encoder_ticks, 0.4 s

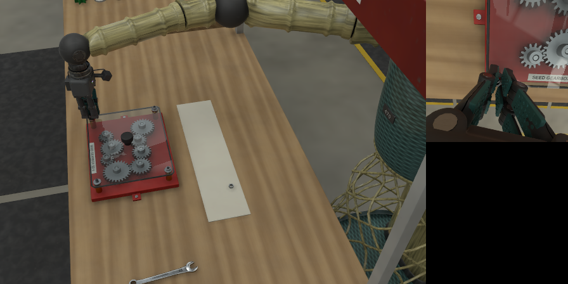R joints 93 26 82 42 98 88 -151, 1023 -318 83, -1 1 -100, 23 97 1, 8. Torso joints 620. Base. Camera 904 879 1090, -16 -69 -71, -98 22 0
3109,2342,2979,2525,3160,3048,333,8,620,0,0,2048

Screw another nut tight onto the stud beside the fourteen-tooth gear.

3107,2342,2979,2525,3161,3045,333,5,620,0,0,2048
